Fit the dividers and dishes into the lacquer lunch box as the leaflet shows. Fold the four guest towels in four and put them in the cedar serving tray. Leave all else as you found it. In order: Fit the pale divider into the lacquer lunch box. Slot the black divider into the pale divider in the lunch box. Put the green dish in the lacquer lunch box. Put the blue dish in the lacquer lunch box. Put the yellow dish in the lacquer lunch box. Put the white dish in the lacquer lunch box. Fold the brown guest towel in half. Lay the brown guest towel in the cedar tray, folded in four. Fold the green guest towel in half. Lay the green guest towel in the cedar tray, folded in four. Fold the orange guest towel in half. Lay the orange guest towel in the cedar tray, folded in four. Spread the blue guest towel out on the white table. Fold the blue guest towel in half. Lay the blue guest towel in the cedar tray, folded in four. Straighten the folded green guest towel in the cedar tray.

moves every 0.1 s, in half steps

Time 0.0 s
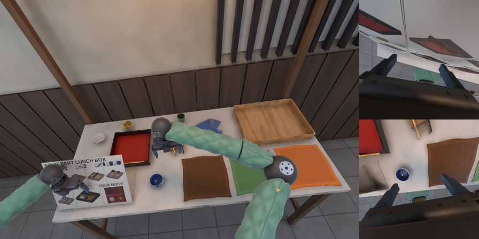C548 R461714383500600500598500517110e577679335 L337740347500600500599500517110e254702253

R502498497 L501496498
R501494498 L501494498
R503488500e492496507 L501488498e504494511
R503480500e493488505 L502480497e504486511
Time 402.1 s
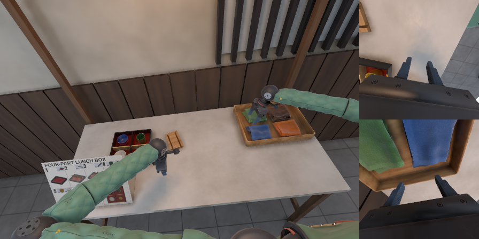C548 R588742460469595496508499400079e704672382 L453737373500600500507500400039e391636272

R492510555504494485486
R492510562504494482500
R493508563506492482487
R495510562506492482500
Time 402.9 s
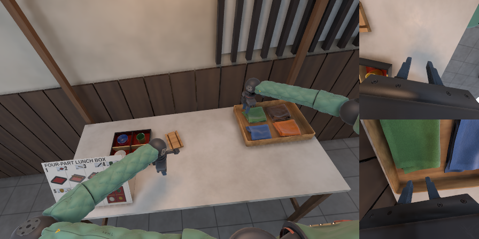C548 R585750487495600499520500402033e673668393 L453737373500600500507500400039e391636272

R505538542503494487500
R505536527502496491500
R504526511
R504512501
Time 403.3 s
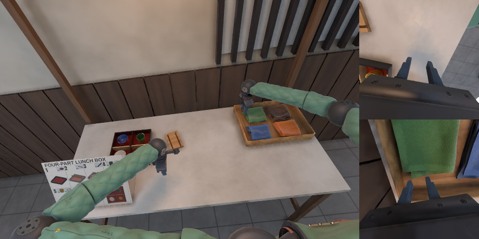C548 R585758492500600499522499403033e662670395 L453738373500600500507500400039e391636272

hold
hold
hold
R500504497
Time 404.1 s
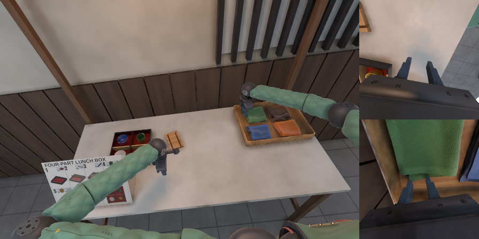C548 R586762491500600500522500403033e662672394 L453737373500600500507500400039e391636272

R501524496
R500518497
R501510496
R502504497
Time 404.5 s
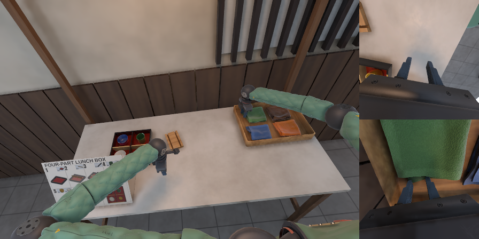C548 R585766491500600500522500403033e661674394 L453738373500600500507500400039e391636272

hold
hold
hold
R502500497
hold
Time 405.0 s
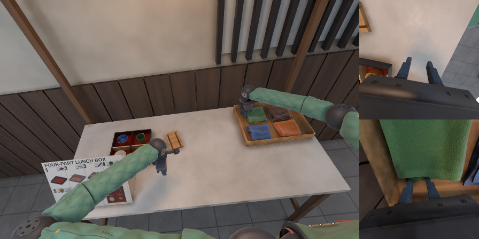C548 R585767491500600500522500403033e660675393 L453737373500600500507500400039e391636272

R502500497
R502502497
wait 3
R502500497500500500497
hold
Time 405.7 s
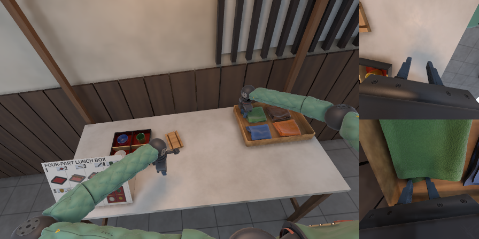C548 R585767491500600500522500403033e660675393 L453737373500600500507500400039e391636272

R502502494
R502502494500500500497
R502502494
R502500494502500501497
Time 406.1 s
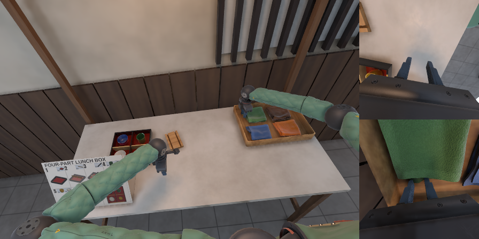C548 R585767490500600500522500403025e660675393 L453737373500600500507500400039e391636272

R502502494
R502502494500500500497
hold
R502502494500500500497
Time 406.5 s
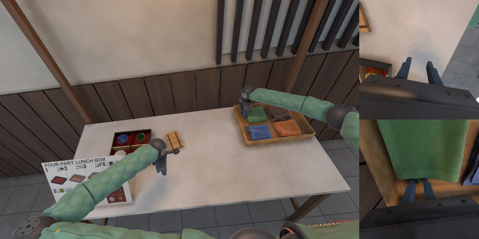C548 R586767490500600500522500403018e661675393 L453737373500600500507500400039e391636272

R503502492
R503502492502500501497
hold
R501502496500500500497
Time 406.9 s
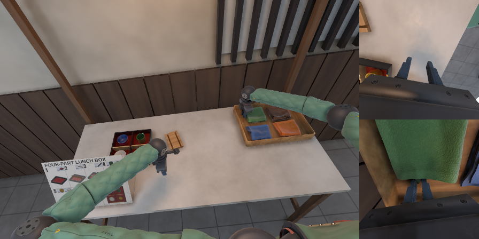C548 R586767489500600501523500403012e662675393 L453737373500600500507500400039e391636272

hold
R502502497499500502497
hold
R502502497502500501497
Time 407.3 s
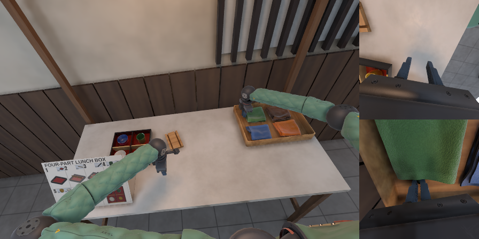C548 R586767489500600500523500403004e662675393 L453737373500600500507500400039e391636272

hold
hold
R502496497
R502494497
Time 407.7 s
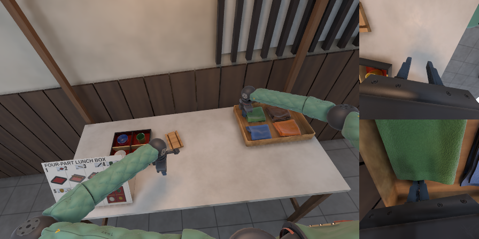C548 R586767489500600500523500403004e662675393 L453737373500600500507500400039e391636272

R504490498500502500500
R504486498
R504482498
R504482498499500502500
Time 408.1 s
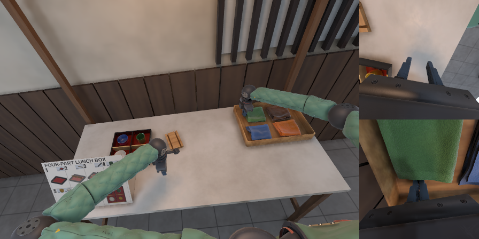C548 R586764489500600500522500402004e664674393 L453737373500600500507500400039e391636272

R507484501499502502500
R513488503500504500500
R515490504500504500500
R516492502500504500500
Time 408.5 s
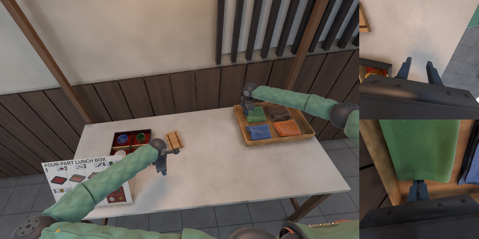C548 R588763490500600499520499402004e665673394 L453737373500600500507500400039e391636272

R516496502500506500500
R515498504502506501500
R513498503502506501500
R510498500
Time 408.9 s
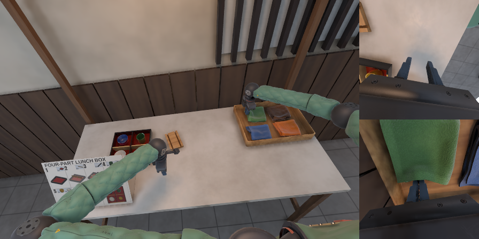C548 R591763491500600500515500401004e666673393 L453737373500600500507500400039e391636272

R504498498500502500500
R501498498
hold
hold
R502498497
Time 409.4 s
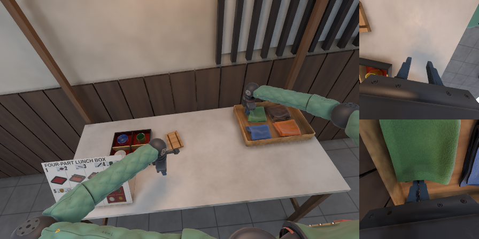C548 R591763491500600500515500401004e666673393 L453737373500600500507500400039e391636272

R504500498
R504504498501502498500
R502504497
R504504495
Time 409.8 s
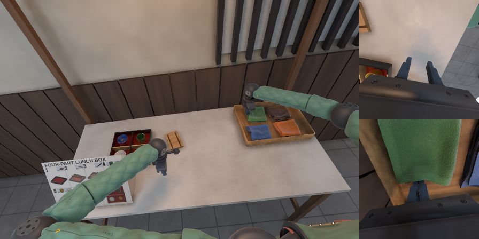C548 R591764491500600500514500401004e665673393 L453737373500600500507500400039e391636272

hold
R502500497
hold
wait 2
R503496500500502500509
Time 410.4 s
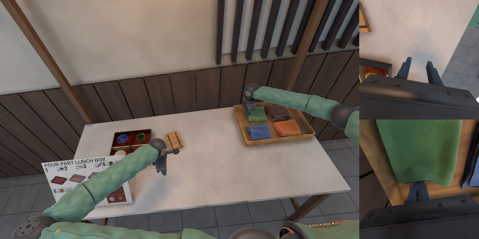C548 R591765491501600500514500401004e666673393 L453737373500600500507500400039e391636272

R503496502502502501516
R502496504
R502498504500500500508
R500496503
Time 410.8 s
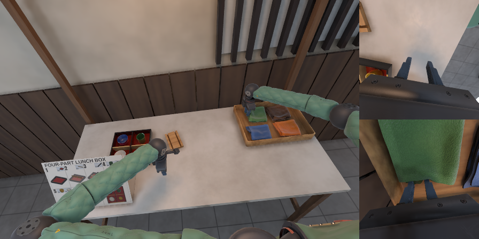C548 R591765492500600500513500401027e664674393 L453737373500600500507500400039e391636272

R500496503500500500506
R500496503
R500498503
hold
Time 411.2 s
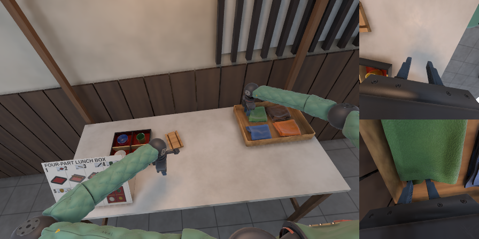C548 R591765494500600500513500401033e663674394 L453737373500600500507500400039e391636272

R501496498
hold
hold
R500488497500500503500
R497480498
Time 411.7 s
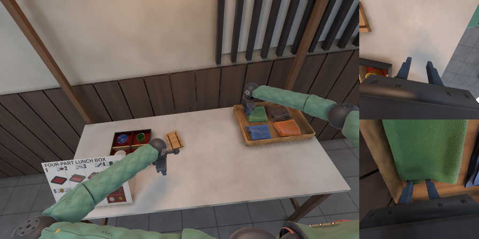C548 R591764494500600500513500401033e663673394 L453737373500600500507500400039e391636272

R492468497
R488462493500500500507
R487458490
R489458489500502500516
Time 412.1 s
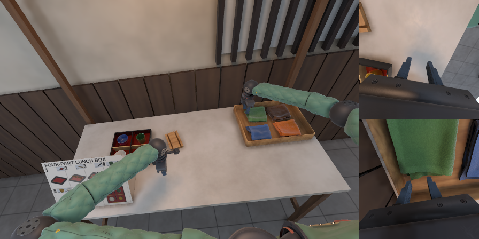C548 R588758493499600500513500401040e665670394 L453737373500600500507500400039e391636272

R493458487500506500500
R494460485500508500509
R495460483500506500500
R495458481499506502515
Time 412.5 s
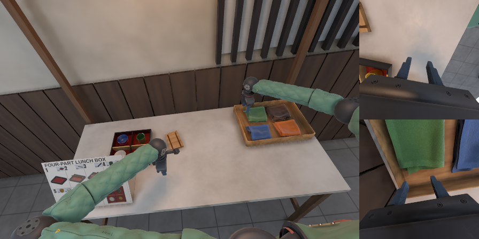C548 R586749490500600501509501400058e668666395 L453737373500600500507500400039e391636272

R496462476499504504500
R498464473498502509514
R501468470499502512500
R501466470499500512515
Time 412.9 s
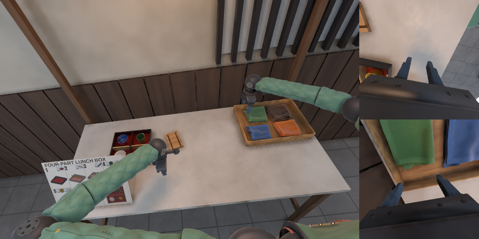C548 R585742485494600500507500400087e676664394 L453737373500600500507500400039e391636272

R501468470499500512500
R499468469499500512506
R500476474500500510500
R501482483499500507500
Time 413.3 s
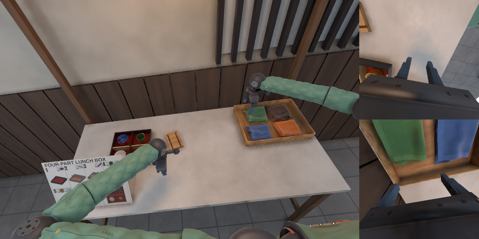C548 R585737480487599500507501400108e684664392 L453737373500600500507500400039e391636272

R502490491
hold
hold
R503500500501492498497
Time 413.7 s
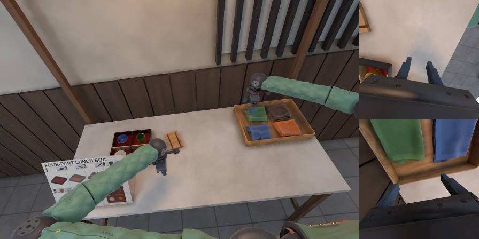C548 R585736479485599499507500400108e685664392 L453738373500600500507500400039e391636272

R503504502502484497500
R503506505501476496500
R504508508502470494497
R503508510502468494500
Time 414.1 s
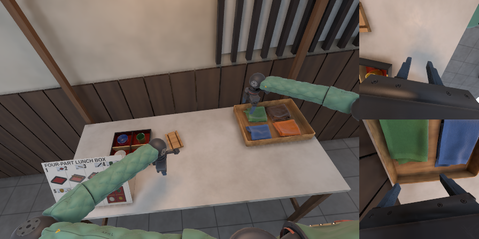C548 R585738480489599498523501403102e682663393 L453737373500600500507500400039e391636272

R504510511502468494497
R504510511505468494500
R503510510505466494497
R504508511503466492500
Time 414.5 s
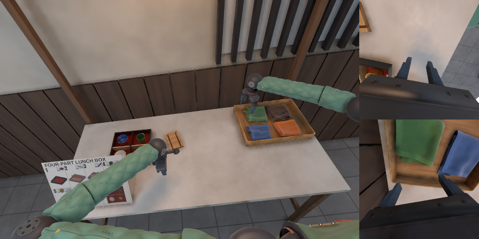C548 R585741483494600498546501411096e677663394 L453737373500600500507500400039e391636272

R504508511502468494497
R504508511502468494500
R504510511503466492497
R504510511504466495500
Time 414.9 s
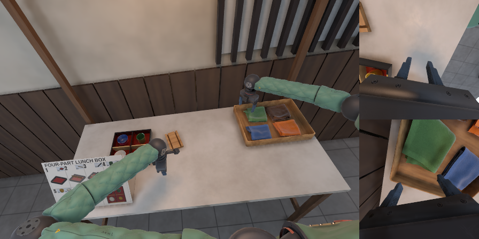C548 R586743486499600499567500425090e673662395 L453737373500600500507500400039e391636272

R503510510501468498497
R503512510500468500500
R503512512502466501497
R504512511502466501500
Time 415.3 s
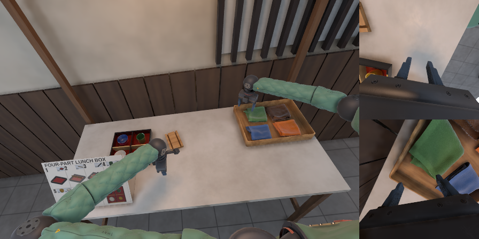C548 R586746489500600500583500444084e669663395 L453737373500600500507500400039e391636272

R504510511500466500497
R504510511500466500500
R504512511500466500497
R503512510500468500500
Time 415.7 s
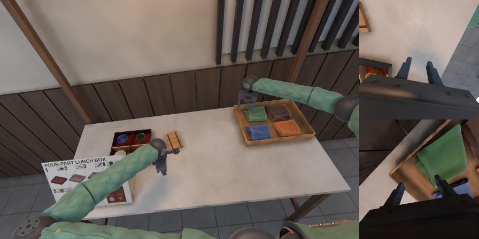C548 R587750492500600499594500467078e666665396 L453737373500600500507500400039e391636272

R503512510503468500497
R504512508503466500500
R504516508500466500497
R504528508500468500500
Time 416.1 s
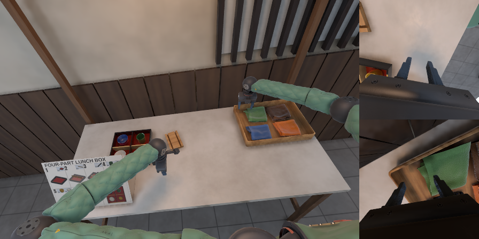C548 R587753494500600500600500491072e662666396 L453737373500600500507500400039e391636272

R504540508500472500497
R505548507500480500500
R503546502502490501497
R504536498502496501500
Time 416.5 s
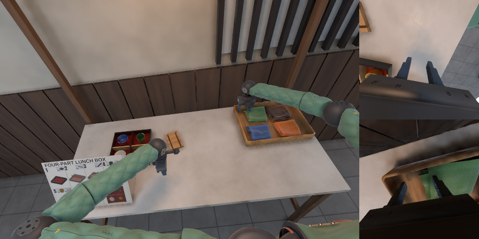C548 R587763496500600500600500507066e657671395 L453738373500600500507500400039e391636272

R505522497500500500497
R502508497500500500500
R502506497500500500497
hold
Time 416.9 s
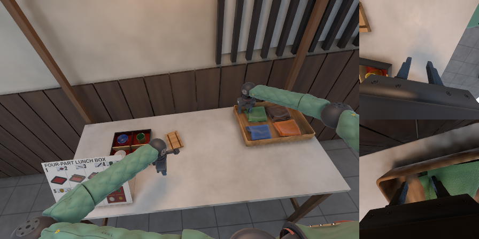C548 R588765496501600500600499507060e655672395 L453737373500600500507500400039e391636272

R500506497500500503497
hold
R499504494500500503497
hold
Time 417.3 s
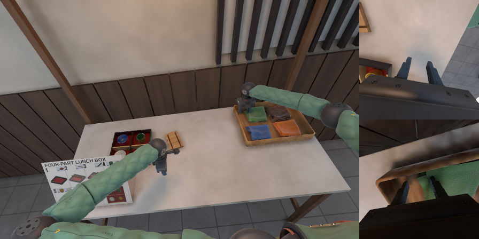C548 R588765496501600500600499507055e655672395 L453737373500600500507500400039e391636272

R498504496500500503497
hold
R498504496500500503497
hold
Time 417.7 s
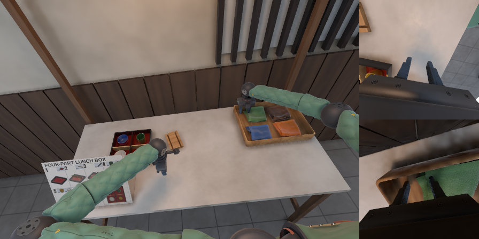C548 R588766496502600500600498507050e655672395 L453737373500600500507500400039e391636272

R498504496500500503497
hold
R499504494499500504497
hold
